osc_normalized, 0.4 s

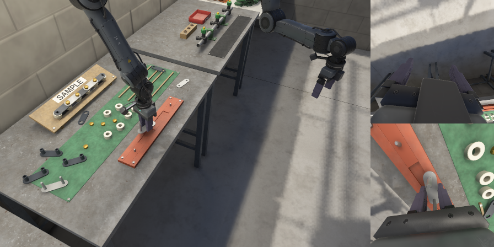R 135 -486 901, 0 0 -100, -99 -12 0, 29. L 525 186 1014, 0 0 -100, 0 -100 0, 94. Base. Camera 857 -876 1726, -54 46 -71, 63 78 2

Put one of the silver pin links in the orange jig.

[-0.142, 0.440, -0.008, -0.005, -0.002, 0.408, 1.00, 0.000, 0.000, 0.000, 0.000, 0.000, 0.000, -1.00, 0.000, 0.000, 0.000]
